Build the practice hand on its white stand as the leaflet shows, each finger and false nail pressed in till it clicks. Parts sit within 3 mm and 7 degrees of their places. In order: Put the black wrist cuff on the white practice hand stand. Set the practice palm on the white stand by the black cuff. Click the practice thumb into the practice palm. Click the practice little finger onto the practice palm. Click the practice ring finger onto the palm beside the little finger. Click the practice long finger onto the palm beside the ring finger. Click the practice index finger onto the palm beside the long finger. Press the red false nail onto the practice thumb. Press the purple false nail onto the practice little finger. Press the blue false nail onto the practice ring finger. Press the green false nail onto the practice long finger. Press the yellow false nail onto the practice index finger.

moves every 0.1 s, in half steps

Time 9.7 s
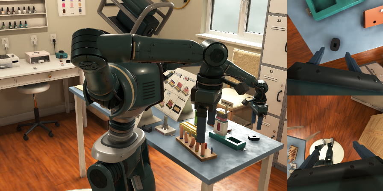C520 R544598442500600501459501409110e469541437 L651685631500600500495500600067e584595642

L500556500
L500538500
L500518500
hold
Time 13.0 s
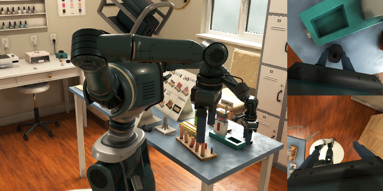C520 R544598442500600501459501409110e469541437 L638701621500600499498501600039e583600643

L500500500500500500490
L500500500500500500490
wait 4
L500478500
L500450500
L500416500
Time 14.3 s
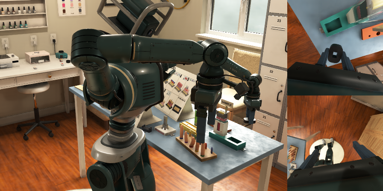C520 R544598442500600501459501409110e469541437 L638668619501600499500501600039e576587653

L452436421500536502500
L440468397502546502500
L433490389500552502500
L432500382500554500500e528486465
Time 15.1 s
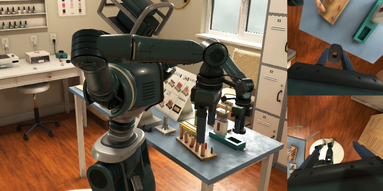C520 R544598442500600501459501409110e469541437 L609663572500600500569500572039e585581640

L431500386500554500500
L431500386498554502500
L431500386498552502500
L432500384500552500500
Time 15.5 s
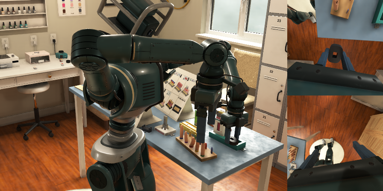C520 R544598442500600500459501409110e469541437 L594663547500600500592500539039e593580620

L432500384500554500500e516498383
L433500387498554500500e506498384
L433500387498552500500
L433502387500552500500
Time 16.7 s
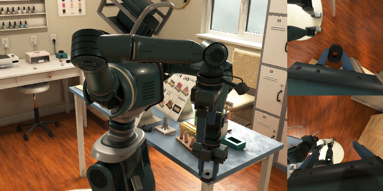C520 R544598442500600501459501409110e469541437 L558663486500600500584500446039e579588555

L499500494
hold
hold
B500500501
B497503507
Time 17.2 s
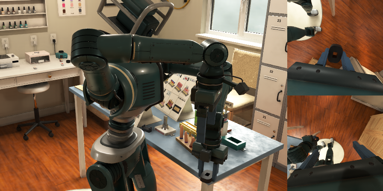C520 R544598442500600501459501409110e469541437 L558663485500600500583500445039e579588555

B492507520
B486512535
B481516548
B477520558
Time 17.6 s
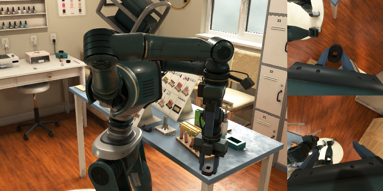C520 R552598455500600501468501405110e478541443 L561664499500600500588500453039e576588570

B474522566
B472524571
B470524574
B470524573
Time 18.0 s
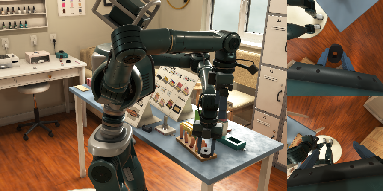C520 R564598485500600501489501401110e494541458 L564663530500600500596500473039e563588603

B472523569
B475521563
B479518554
B484514542
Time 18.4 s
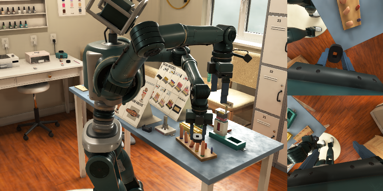C520 R568598515500600500508500400110e505541474 L560663559500600499600500492039e545588630

B489510529
B494505515
B498502508
B500503512
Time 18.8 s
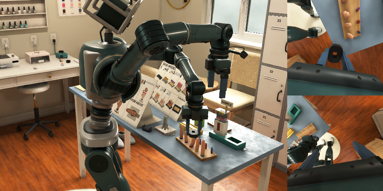C520 R569598524500600500514500401110e508541480 L558663567500600500600500497039e539588638

B499507525
B497511539
B496514550
B495517559
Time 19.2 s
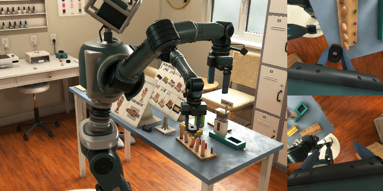C520 R573598537500600501522501402110e518541490 L558663579500600500600500506039e532588650

B494519567
B494520572
B494520575
B494521576
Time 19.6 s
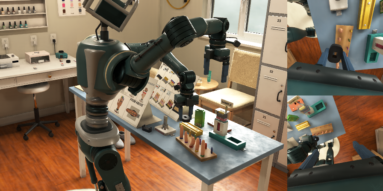C520 R577598573500600500544501410110e533541512 L553663611500600500596500529039e513588672

B493520575
B494519571
B495517564
B496516556
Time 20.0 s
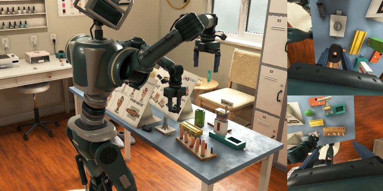C520 R573598607500600500562500422110e543541538 L541663639500600500587500549039e489588690

B496513547
B497510535
B498506522
B499502510
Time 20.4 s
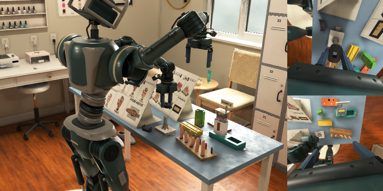C520 R568598624500600500571500429110e546541552 L533663652500600500581500558039e475588697

hold
hold
hold
hold
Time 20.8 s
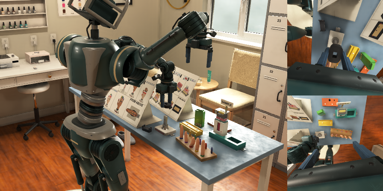C520 R568598624500600500571501429110e546541552 L533663652500600500581500558039e475588697

L498502496500504500500
L499506490500506500500
hold
hold
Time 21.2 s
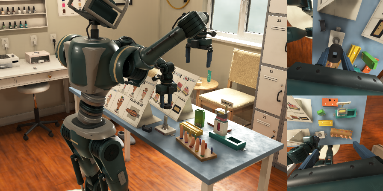C520 R568598624500600500571501429110e546541552 L533664651500600500583500556039e476589696

hold
L502520502
L502542504500498500500
L501550506
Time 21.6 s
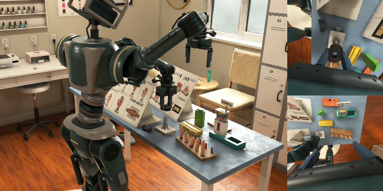C520 R568598624500600500571501429110e546541552 L533669651500600500582500557039e476591695

L501548508502496500500
L500532504
L500516502
L500508500
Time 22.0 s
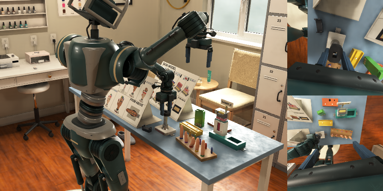C520 R568598624500600500571501429110e546541552 L533676652500600501581500558039e476596695

L500510500
L500510500
L500512500
L500512500
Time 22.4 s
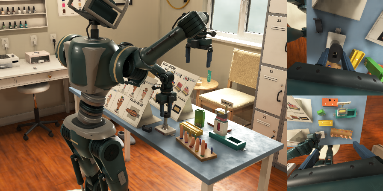C520 R568598624500600500571501429110e546541552 L533678652500600501581500558039e476597694

L500512500
hold
hold
hold
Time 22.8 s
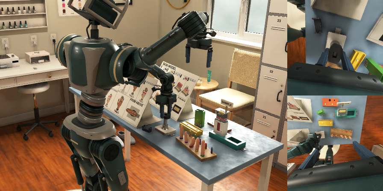C520 R568598624500600500571501429110e546541552 L533680652500600501581500558039e476598694

L500516500
L500534500
L500544500
L500546500
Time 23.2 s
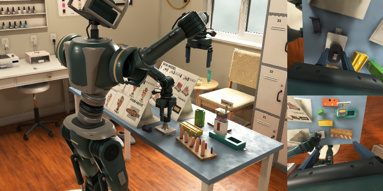C520 R568598624500600500571501429110e546541552 L533686652500600501581500558039e476602692

L500538500
L500524500500500500519
L500510500
hold
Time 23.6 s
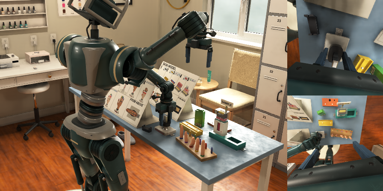C520 R568598624500600500571501429110e546541552 L533691652500600501581500558050e477605691

hold
L500496500
L500478500
L500454500500500500540
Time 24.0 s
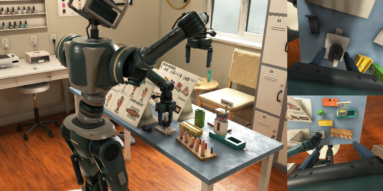C520 R568598624500600500571501429110e546541552 L533690652500600501581500558058e476604691

L502424502500500500540
L500398502500500500540
L493382507500498500537
L486378517500496500500
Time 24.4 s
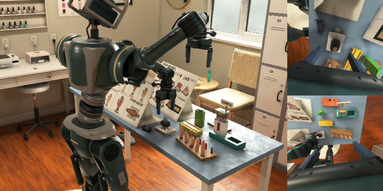C520 R568598624500600500571501429110e546541552 L532669653500600501581499558091e475592696

L474380534500492502500
L463386546500488502500
L456390552500486502500
L454394556500486500500
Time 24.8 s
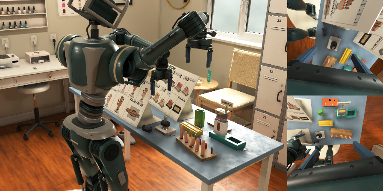C520 R568598624499600500571501429110e546541552 L525644662500600501576499565110e466577707

L447408567500482500500
L436430578500480502500e420456554
L426462589500476502500e407472559
L419488598500474502500e399492560
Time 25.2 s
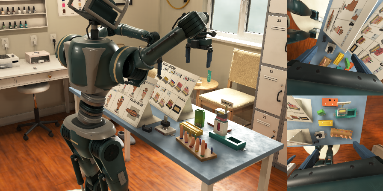C520 R568598624499600501571501429110e546541552 L512629678501600501566499575110e449568719

L417500602500474502500e394504555
L417502602500474502500e389508547
L417502602500474502500e388510537
L417502600500474502500e389512527
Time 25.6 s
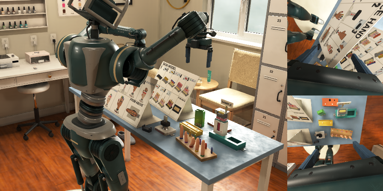C520 R568598624499600501571501429110e546541552 L494628700500600501550499586110e425569729

L417502600500474502500e389518519
L419502600500474500500e394518509
L419508600500474500500e399520502
L419516600500474500500e408522495
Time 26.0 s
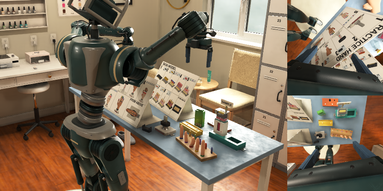C520 R568598624500600501571501429110e546541552 L476629721500600500533500595110e401573731

L421526598500476502500
L422530596500476502500
L422534596500474500500
L422540596502474500500
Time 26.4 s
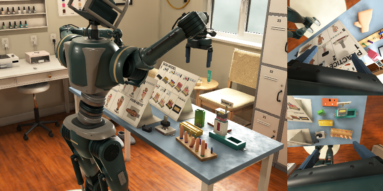C520 R568598624500600501571501429110e546541552 L459635743500600499514501599110e385579729

L424548595502476500500
L426554591502478500500
L428558589500478500500e479512492
L428560589500478500500
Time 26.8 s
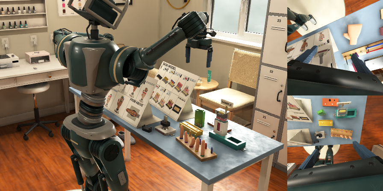C520 R568598624500600501571501429110e546541552 L443647763500600499497501600110e377584726

L431560587502478500500
L433560584502478500500
L440552574502480500500
L451546561502484500500
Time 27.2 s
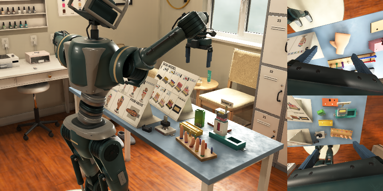C520 R568598624500600500571501429110e546541552 L428659780500600499481501598110e377588727

L467536545502490500500
L479526530502494500500
L490514515502496500500
hold
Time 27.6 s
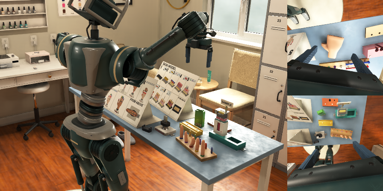C520 R568598624500600500571501429110e546541552 L422665787500600500475500597110e380590728

hold
hold
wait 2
L502500500
hold
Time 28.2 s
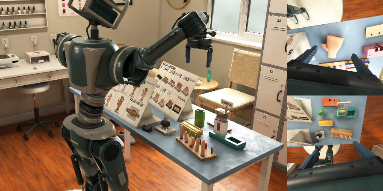C520 R568598624500600500571501429110e546541552 L423665787500600500475500597110e380590728

hold
hold
L486508495500496500500
L477522490498494500500
L479550490498494500500
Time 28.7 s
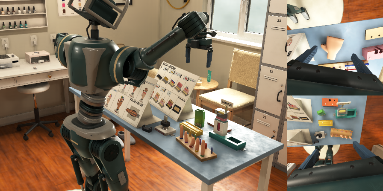C520 R568598624500600500571501429110e546541552 L420668786500600500472500596110e379590727

L488572495
L494578497
L498570500
L498554500
